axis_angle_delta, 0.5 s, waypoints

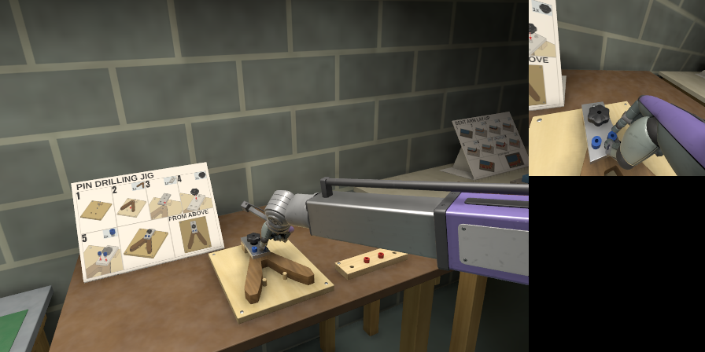R 877 32 71, 37 20 -91, 49 -87 0, 0, tips 18 33 121, 17 61 122, 7 32 70, -8 28 64, -17 31 56. Base. Camera 237 531 541, 74 -60 -31, -64 -76 -7

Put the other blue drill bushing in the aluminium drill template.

position: 0.0 0.0 0.0; gripper: 1.0; thumb: -0.2 -0.9 0.0; index: 0.0 0.6 0.1; middle: 0.0 0.2 0.9; ring: 0.0 0.1 0.8; little: 0.0 0.0 0.8
base: 0.0 0.0 0.0
